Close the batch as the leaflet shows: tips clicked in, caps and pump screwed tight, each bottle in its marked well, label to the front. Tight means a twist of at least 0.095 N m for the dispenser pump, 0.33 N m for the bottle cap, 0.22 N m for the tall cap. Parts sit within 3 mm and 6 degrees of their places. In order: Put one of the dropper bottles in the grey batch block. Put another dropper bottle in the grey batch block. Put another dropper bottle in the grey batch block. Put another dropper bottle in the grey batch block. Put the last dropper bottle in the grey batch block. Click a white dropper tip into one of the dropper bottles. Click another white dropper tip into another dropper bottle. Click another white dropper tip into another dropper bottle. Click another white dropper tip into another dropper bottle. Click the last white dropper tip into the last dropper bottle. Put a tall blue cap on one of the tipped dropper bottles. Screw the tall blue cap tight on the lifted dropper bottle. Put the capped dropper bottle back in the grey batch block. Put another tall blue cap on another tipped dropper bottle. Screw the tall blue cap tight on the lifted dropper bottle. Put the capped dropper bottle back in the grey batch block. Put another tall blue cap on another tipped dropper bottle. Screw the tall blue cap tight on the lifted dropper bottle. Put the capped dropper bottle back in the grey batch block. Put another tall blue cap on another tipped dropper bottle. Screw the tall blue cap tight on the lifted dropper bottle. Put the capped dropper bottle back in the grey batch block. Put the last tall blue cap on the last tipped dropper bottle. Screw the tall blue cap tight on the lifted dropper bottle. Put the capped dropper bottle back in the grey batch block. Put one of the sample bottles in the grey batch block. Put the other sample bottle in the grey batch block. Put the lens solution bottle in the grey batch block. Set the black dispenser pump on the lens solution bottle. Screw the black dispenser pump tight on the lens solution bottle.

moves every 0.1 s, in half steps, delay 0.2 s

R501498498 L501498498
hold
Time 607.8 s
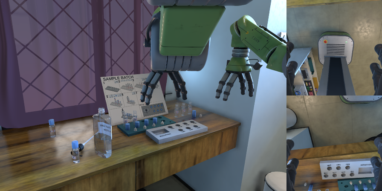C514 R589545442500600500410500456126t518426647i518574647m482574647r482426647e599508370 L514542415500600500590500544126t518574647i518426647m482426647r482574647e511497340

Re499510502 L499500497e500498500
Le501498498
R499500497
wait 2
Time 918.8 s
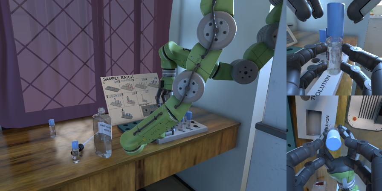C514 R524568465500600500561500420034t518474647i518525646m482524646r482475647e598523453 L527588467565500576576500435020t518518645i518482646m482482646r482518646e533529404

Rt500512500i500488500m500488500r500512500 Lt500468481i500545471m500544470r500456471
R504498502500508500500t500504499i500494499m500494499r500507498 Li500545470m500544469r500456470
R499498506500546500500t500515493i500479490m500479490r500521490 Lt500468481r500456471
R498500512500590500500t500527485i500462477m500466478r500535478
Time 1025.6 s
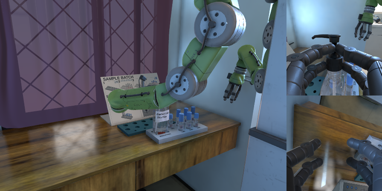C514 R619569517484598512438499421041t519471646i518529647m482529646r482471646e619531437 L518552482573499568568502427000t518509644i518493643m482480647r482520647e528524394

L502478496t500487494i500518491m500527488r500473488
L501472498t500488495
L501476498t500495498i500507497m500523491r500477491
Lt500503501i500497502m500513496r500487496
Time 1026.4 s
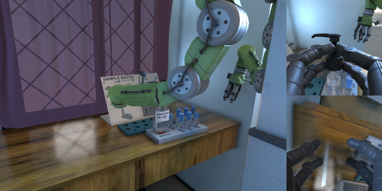C514 R619569517484598512438499421041t519471646i518529647m482529646r482471646e619531437 L518548482573500568568502427001t518509644i518492643m482480647r482520647e529524393

Lt500487493i500518491m500527488r500473488
L500502496504500497500t500488494i500516492
L498512495509500491500t500494498i500509496m500525490r500475490
L496522495513500484500t500502501i500499501m500514495r500485495
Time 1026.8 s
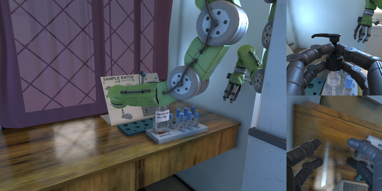C514 R619569517484598512438499421041t519471646i518529647m482529646r482471646e619530437 L518548482573500568568502427000t518506643i518494642m482480647r482520647e529524393

L496524495515500481500t500508503i500491504m500506498r500494498
L496520495513500484500
L497510496508500493500t500504502i500495502m500509498r500491498
Lt500494497i500508496m500518493r500481493
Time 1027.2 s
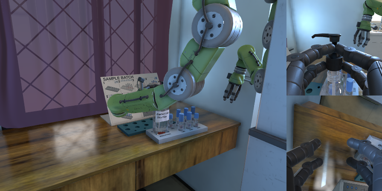C514 R619569517484598512438499421041t519471646i518529647m482529646r482471646e619531437 L518551481573487568568501427000t518508644i518492643m482480647r482520647e526525396

Lt500486494i500518491m500527489r500473489
Li500517492m500527488r500473488
Li500511495
Lt500499499i500502499m500519493r500481493
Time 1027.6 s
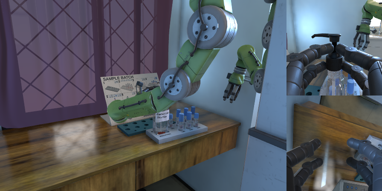C514 R619569517484598512438499421041t519471646i518529647m482529646r482471646e619530437 L517553481572482567568502427000t518507643i518494642m482480647r482520647e524525397

L500502500t500506502i500492503m500508497r500492497
L501510498t500507503i500490504m500506499r500494499
L501514498t500505502i500493503m500508498r500491498
Lt500495498i500507497m500518493r500482493
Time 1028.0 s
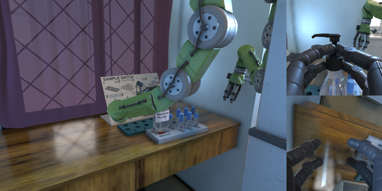C514 R619569517484598512438499421041t519471646i518529647m482529646r482471646e619530437 L517553481572483567568502427000t518508643i518493642m482480647r482520647e524525397

Lt500487494i500518491m500527488r500472488
L504504497
Lt500494497i500509496m500524490r500475489
Lt500494497i500511495m500526489r500473488
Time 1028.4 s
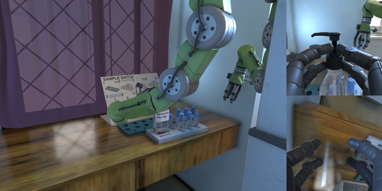C514 R619569517484598512438499421041t519471646i518529647m482529646r482471646e619530437 L517554481572482567568502427000t518507643i518494642m482481646r482520647e523526398

hold
hold
hold
hold
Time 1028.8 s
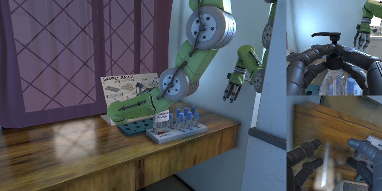C514 R619569517484598512438499421041t519471646i518529647m482529646r482471646e619530437 L517554481572482567568502427000t518506642i518494642m482481646r482520647e523526398

hold
hold
hold
hold
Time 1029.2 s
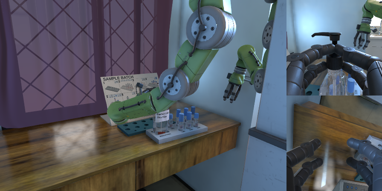C514 R619569517484598512438499421041t519471646i518529647m482529646r482471646e619530437 L517554481572482567568502427000t518506642i518494642m482481646r482520647e523526398

hold
hold
hold
hold
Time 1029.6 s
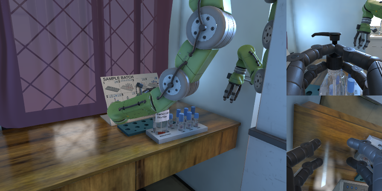C514 R619569517484598512438499421041t519471646i518529647m482529646r482471646e619530437 L517554481572482567568502427000t518506642i518494642m482481646r482520647e523526398

hold
hold
hold
hold
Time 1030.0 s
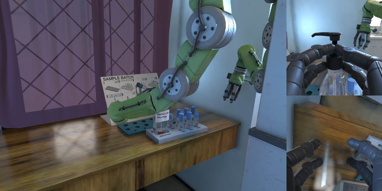C514 R619569517484598512438499421041t519471646i518529647m482529646r482471646e619530437 L517554481572482567568502427000t518506642i518494642m482481646r482520647e523526398

Lm500525489
Lt500498499i500506498m500520492r500478491
Lt500511502i500492502m500506497r500493496
Lt500522504i500479505m500491500r500507499
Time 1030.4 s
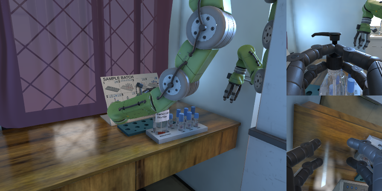C514 R619569517484598512438499421041t519471646i518529647m482529646r482471646e619530437 L517554481572482567568502427000t518506642i518494642m482481646r482520647e523526398

Lt500523504i500475505m500488500r500511500
Li500481503m500487500r500512500
Lm500492501r500507501
Lm500497500r500502500
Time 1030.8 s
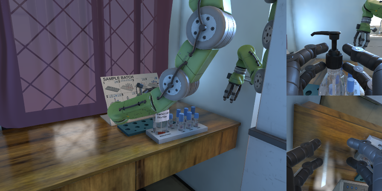C514 R619569517484598512438499421041t519471646i518529647m482529646r482471646e619531437 L517555481572483567568502427030t518524646i518478646m482475646r482525646e524526398

hold
Lm500501500
hold
hold
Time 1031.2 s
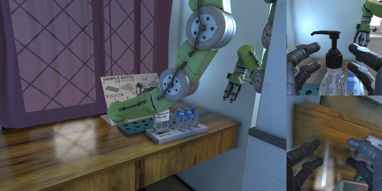C514 R619569517484598512438499421041t519471646i518529647m482529646r482471646e619531437 L517555481572483567568502427046t518531647i518469647m482468647r482532647e524526398

hold
hold
hold
L491502488
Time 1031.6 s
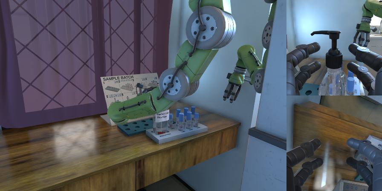C514 R619569517484598512438499421041t519471646i518529647m482529646r482471646e619530437 L517555481572483567568502427046t518531647i518469647m482469647r482532646e524526398

L477506476
L467508469
L466506466
L485492460503502504500
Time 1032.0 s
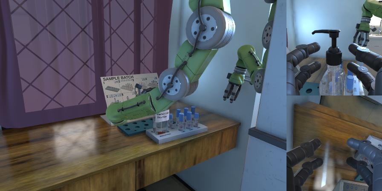C514 R619569517484598512438499421041t519471646i518529647m482529646r482471646e619530437 L515555479572483567568502427046t518531647i518469647m482469647r482531646e523526398

L515472451506504506500
L543444446506514519500
L559420446505526537500
L556406471498536558500
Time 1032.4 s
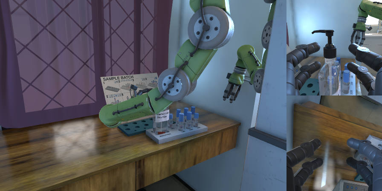C514 R619569517484598512438499421041t519471646i518529647m482529646r482471646e619530437 L512554471573483566568504427046t518531647i518469647m482469647r482531646e524525395

L545404509487542575500
L535400544481536585500
L531396565484524589500
L538390568492506582500
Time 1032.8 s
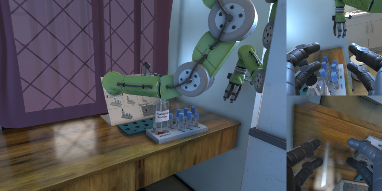C514 R619569517484598512438499421041t519471646i518529647m482529646r482471646e619530437 L523537464586516548544523413046t518531647i518469647m482469647r482531646e532520391

L547386560497490573500
L548400524491464554500
L544426485482438533500
L522480451467424511500e532474437
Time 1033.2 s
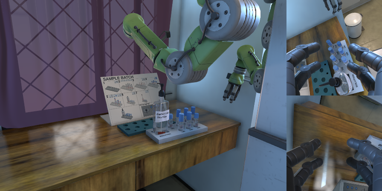C514 R619570517484598512438499421041t519471646i518529647m482529646r482471646e619531437 L530518478563567539522533408046t518531647i518469647m482469647r482531646e528513397

Re499492497 L496536432451424494500e528468427
L483578427439428483500
L480596432434432480500
L482596445432432483500e507474479
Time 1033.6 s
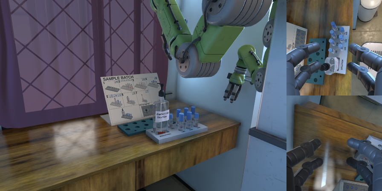C514 R619569517483598512438499421041t519471646i518529647m482529646r482471646e619529436 L534513470533584543560516422046t518531647i518469647m482469647r482531646e534507387

Re501498498 L486596458431430488500e497480501
L486592483437426498500e489492524
L484590512443422508500
L477576551460422519500
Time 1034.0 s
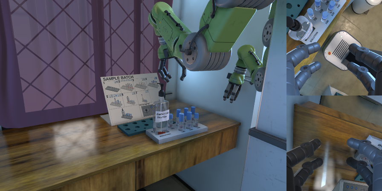C514 R619569517484598512438499421041t519471646i518529647m482529646r482471646e619529436 L530533458530594514590477464046t518531647i518469647m482469647r482531646e536502381

L470564584477426533500
Re500502500 L472544594493442537500e487508575
L477524585505460532500e496502557
L486508556509478521500e499502531
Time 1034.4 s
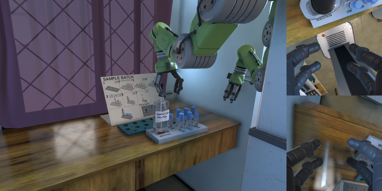C514 R619569517484598512438499421041t519471646i518529647m482529646r482471646e619529436 L525550466516599496596485524046t518531647i518469647m482469647r482531646e532503395

L494500524508492511500
hold
hold
L501498498
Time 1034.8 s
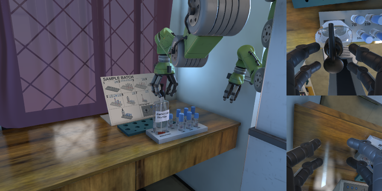C514 R619570517484598512438499421041t519471646i518529647m482529646r482471646e619530436 L521554478501600498591500542046t518531647i518469647m482469647r482531646e531503403

hold
L500498500
hold
hold
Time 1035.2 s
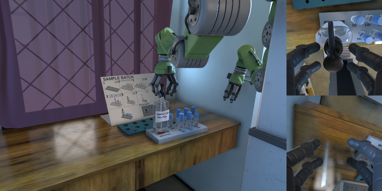C514 R619569517484598512438499421041t519471646i518529647m482529646r482471646e619530436 L521554478500600500591500542046t518531647i518469647m482469647r482531646e531503403

hold
hold
hold
hold
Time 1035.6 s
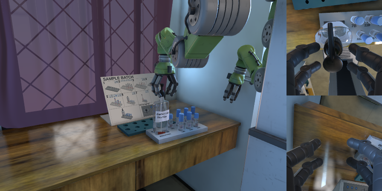C514 R619569517484598512438499421041t519471646i518529647m482529646r482471646e619530436 L521554478500600500591500542046t518531647i518469647m482469647r482531646e531503403

hold
hold
hold
hold
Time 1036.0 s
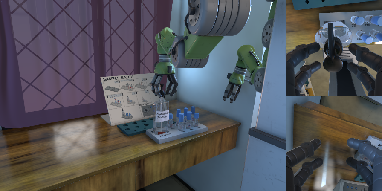C514 R619570517484598512438499421041t519471646i518529647m482529646r482471646e619530436 L521554478500600500591500542046t518531647i518469647m482469647r482531646e531503403

hold
hold
hold
hold
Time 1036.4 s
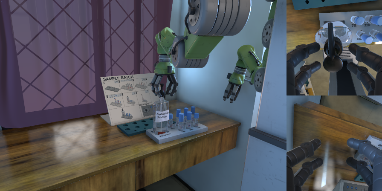C514 R619569517484598512438499421041t519471646i518529647m482529646r482471646e619530436 L521554478500600500591500542046t518531647i518469647m482469647r482531646e531503403

hold
hold
hold
hold
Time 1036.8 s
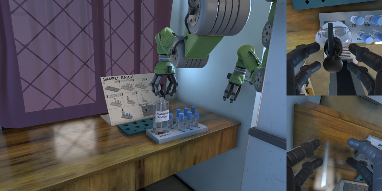C514 R619570517484598512438499421041t519471646i518529647m482529646r482471646e619530436 L521554478500600500591500542046t518531647i518469647m482469647r482531646e531503403

hold
hold
hold
hold
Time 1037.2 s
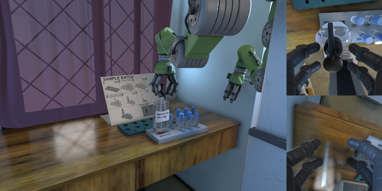C514 R619569517484598512438499421041t519471646i518529647m482529646r482471646e619530436 L521554478500600500591500541046t518531647i518469647m482469647r482531646e531503403

hold
hold
hold
hold
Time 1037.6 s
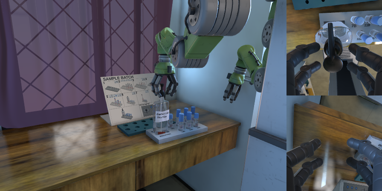C514 R619570517484598512438499421041t519471646i518529647m482529646r482471646e619530436 L521554478500600500591500542046t518531647i518469647m482469647r482531646e531503403

hold
hold
hold
hold
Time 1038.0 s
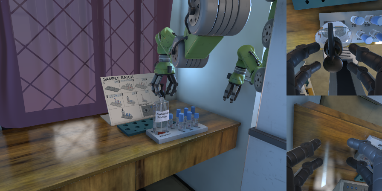C514 R619569517484598512438499421041t519471646i518529647m482529646r482471646e619530436 L521554478500600500591500541046t518531647i518469647m482469647r482531646e531503403

hold
hold
hold
hold
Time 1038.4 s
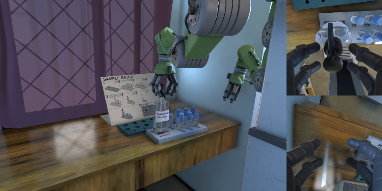C514 R619570517484598512438499421041t519471646i518529647m482529646r482471646e619530436 L521554478500600500591500542046t518531647i518469647m482469647r482531646e531503403

L497502496
L497506496t500497500i500503500m500503500r500498500
Lt500491500i500508500m500509500r500492500
Lt500488500i500512500m500512500r500488500
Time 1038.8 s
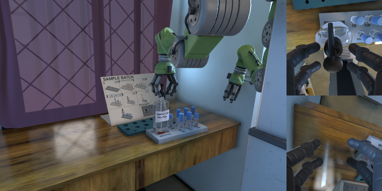C514 R619570517484598512438499421041t519471646i518529647m482529646r482471646e619530436 L521554478500600500591500541046t518531647i518469647m482469647r482531646e531503403

Lt500492500i500512500m500512500r500488500
Lt500494500i500505500m500506500r500495500
L499500497t500500499i500500499m500504500r500495500
Lt500492497i500511496m500508497r500492497
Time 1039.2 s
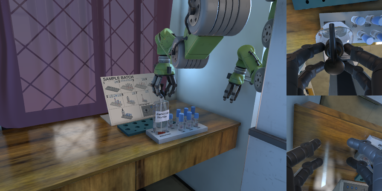C514 R619570517484598512438499421041t519471646i518529647m482529646r482471646e619530436 L521555478500600500591500541027t518521647i518478647m482479647r482521647e531503403

Lt500485494i500521492m500518492r500483493
Lt500480492i500528488m500524488r500477489
L500500496i500526489m500517491r500483492
L499502497500508500500t501480492i500527489m500511495
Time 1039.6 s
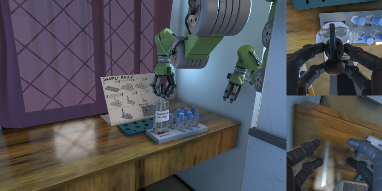C514 R619570517484598512438499421041t519471646i518529647m482529646r482471646e619530436 L521555478500600500591500541024t518520646i518480646m482489644r482512644e531503403

L493502496500548500500i500526489r500489495
L485502494500590500500t500481493m500510496r500490496
L481502497500614500500t500482493i500525490m500509496r500491496
L482502499500618500500t499483494i500524491m500508497r500492497
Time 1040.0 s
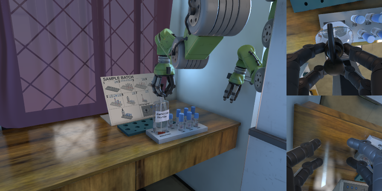C514 R619569517484598512438499421041t519471646i518529647m482529646r482471646e619530436 L520555478500600500596500529023t519519646i518480646m482495641r482506641e531504403

Re500502500 L484502505500620500500t500484494i500522492m500507497r500493497e496526512
L486502509500620500500t500485494i500521492m500506497r500494497e495526518
Re501504503 L487504511500618500500t500487495i500520493m500504498r500496498e494524519
L491502513500618500500t500488496i500518494m500502499r500497499
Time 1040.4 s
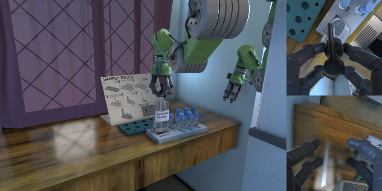C514 R619569517484598512438499421041t519471646i518529647m482529646r482471646e619530436 L517555478500600500586500448023t518519646i518480646m482495642r482507642e530508404

L495502513500620500500i500517494r500498499
L499504515499620502500t500489496m500502499
L503504515499618502500i501516495m500501499r500499499
L508504515500618500500i501516495
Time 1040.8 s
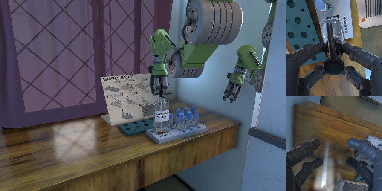C514 R619569517484598512438499421041t519471646i518529647m482529646r482471646e619530437 L514555481500600500517500401024t519519647i518480646m482494642r482507642e529512408

L511504513500620500500i501516495
L513504509500620500500t500488496i501517494m500503499r500497499
L515504506500620500500t500486495i501519493m500505498r500495498
L518504505500620500500i501520493
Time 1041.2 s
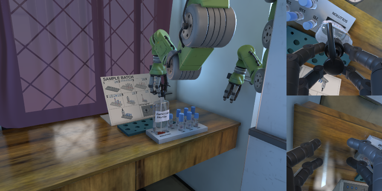C514 R619569517484598512438499421041t519471646i518529647m482529646r482471646e619530436 L515555485500600500436500423024t519519647i518480646m482494642r482508642e529514412

L520504502500618500500i501520493e504504502
L518504496500618500500i501519493e505500496
L516504491500620500500i501518494m500503499r500496499e506500489
L518504487502620501500e505504487
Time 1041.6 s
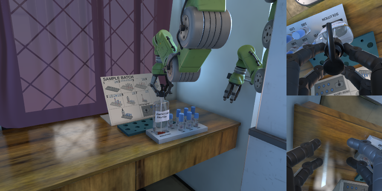C514 R619570517484598512438499421041t519471646i518529647m482529646r482471646e619530436 L519556487500600500400500498024t519519647i518480646m482494642r482507642e529516414

L515504485500618500500t500487496i501518494r500497499e503506486
L512504482500618500500t500488496i501518494e503504486
L507504479500620500500i501517494m500502499r500498499e502502480
L504504480501620498500i501516495r500499499e502502480
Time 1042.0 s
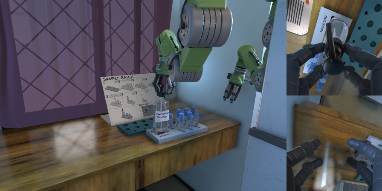C514 R619570517484598512438499421041t519471646i518529647m482529646r482471646e619530436 L522556485499600500433500574024t519519647i518480646m482494642r482507642e530516412

L501506478499618497500t500489496i501515495m500501499e501504482
L497504480500610500500t500492498i501512497m500501500r500499500e499508486
L497504485500572500500t500497499i500504499r500499500e499508490
Lt500501500i500499500m500499500r500500501e499504497
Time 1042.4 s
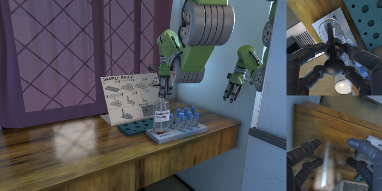C514 R619569517484598512438499421041t519471646i518529647m482529646r482471646e619529436 L523556482500600500512500599024t519519647i518480646m482494642r482508642e531516409

Lt500501500i500499500m500499500r500501500
Lt500502500i500498500m500498500r500502500
L498502499500500500500t500502500i500498500m500497500r500503500
Lt500506500i500494500m500491501r500509501
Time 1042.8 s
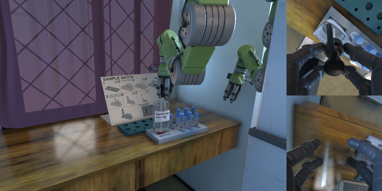C514 R619569517484598512438499421041t519471646i518529647m482529646r482471646e619530436 L523556480500600500543500590027t519521647i518478647m482493643r482508643e531517407

Lt500507500i500492500m500484503r500515503
Lt500505500i500495500m500484503r500515503
Li500499500m500488503r500511502
Lr500506501
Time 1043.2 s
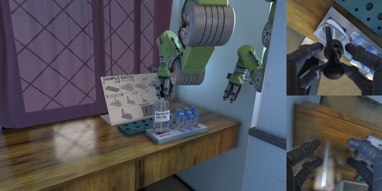C514 R619569517484598512438499421041t519471646i518529647m482529646r482471646e619530436 L523557480500600500543500590037t519526647i518473647m482485644r482516644e531517407

Lm500496501
hold
Lr500501500
L501498498500492500500
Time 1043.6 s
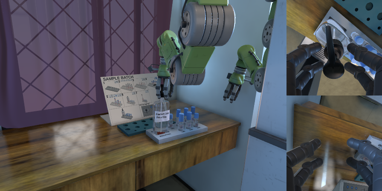C514 R619569517484598512438499421041t519471646i518529647m482529646r482471646e619530436 L523557480500600500543500590041t519528647i518472647m482474646r482527646e531517407

L503498504500454500500r500501500
L503498511500414500500
L501500514500394500500
L500500513500390500500
